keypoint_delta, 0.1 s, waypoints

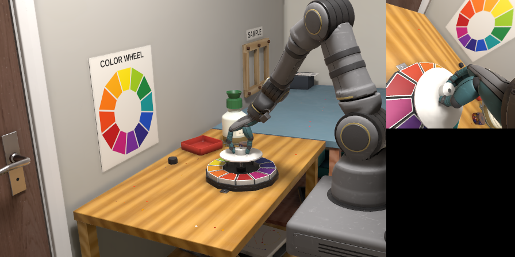R 116 465 1297, 0 100 0, -91 0 41, 27, tips 13 18 105, 17 57 105, 3 58 105. Base. Camera 552, -2 29 96, 100 6 0

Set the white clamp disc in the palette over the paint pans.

R500504499485499504511499493t502524493i499484495m500491497 B500501500
